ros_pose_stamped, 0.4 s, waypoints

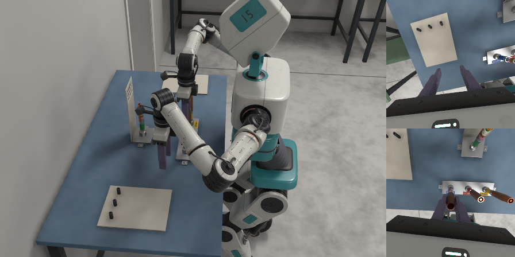R 328 104 1042, 0 0 -100, 0 -100 0, 26. L 352 368 1047, 0 0 -100, 0 -100 0, 61. Base. Camera 78 1370 2008, 13 -77 -62, -98 -18 1
right_pose: {position: {x: 0.3279, y: 0.1044, z: 1.0417}, orientation: {x: -1.000, y: 0.002, z: -0.001, w: 0.001}}
right_gripper: {position: 0.0260}
left_pose: {position: {x: 0.3517, y: 0.3682, z: 1.0473}, orientation: {x: -1.000, y: 0.001, z: -0.001, w: 0.001}}
left_gripper: {position: 0.0606}
base: {forward: 0.0000, left: 0.0000, turn_left: 0.000}

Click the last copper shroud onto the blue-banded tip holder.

right_pose: {position: {x: 0.3278, y: 0.1036, z: 1.0318}, orientation: {x: -1.000, y: 0.002, z: -0.001, w: 0.001}}
right_gripper: {position: 0.0003}
left_pose: {position: {x: 0.3515, y: 0.3682, z: 1.0474}, orientation: {x: -1.000, y: 0.001, z: -0.001, w: 0.001}}
base: {forward: 0.0002, left: 0.0000, turn_left: 0.000}
